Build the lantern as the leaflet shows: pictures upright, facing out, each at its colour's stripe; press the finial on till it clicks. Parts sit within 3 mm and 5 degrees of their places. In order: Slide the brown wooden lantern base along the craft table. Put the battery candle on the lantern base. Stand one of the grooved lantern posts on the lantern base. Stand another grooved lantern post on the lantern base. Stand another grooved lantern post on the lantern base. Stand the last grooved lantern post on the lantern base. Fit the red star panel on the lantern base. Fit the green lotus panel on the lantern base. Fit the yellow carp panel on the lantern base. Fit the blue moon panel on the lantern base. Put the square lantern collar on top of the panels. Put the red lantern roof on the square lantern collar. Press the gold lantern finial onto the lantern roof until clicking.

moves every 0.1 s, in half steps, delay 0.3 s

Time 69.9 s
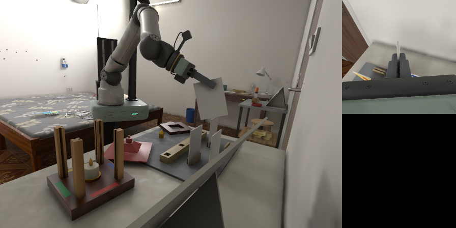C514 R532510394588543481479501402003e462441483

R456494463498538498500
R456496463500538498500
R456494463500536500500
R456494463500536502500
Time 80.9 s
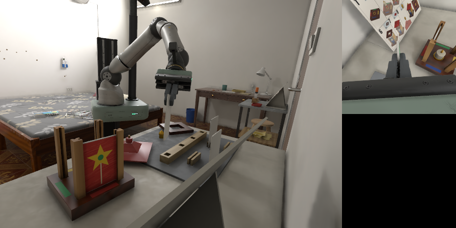C514 R495520372494554416400500507003e479449501

R436462459500466500500
R438462459504466500500
R438460461506466500500e373450439
R440458465506466502500e399470451
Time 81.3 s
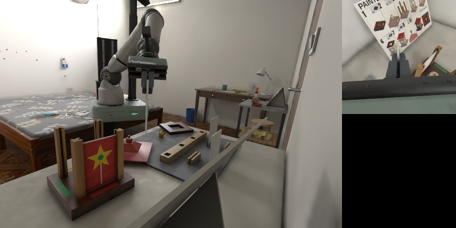C514 R481512363517551416402500480003e466440493

R444462465508466504500e436490457
R442466465512468504500
R440468467514468506500
R438468467512468508500
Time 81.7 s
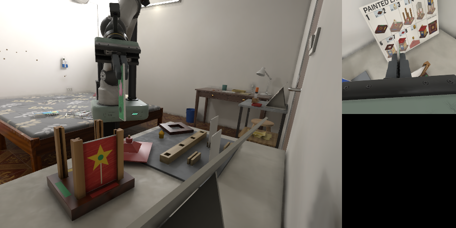C514 R468503355536556425410500456003e445433481

R440476469510468508500
R444494471510470508500
R452520475508474508500
R466552482506482506500
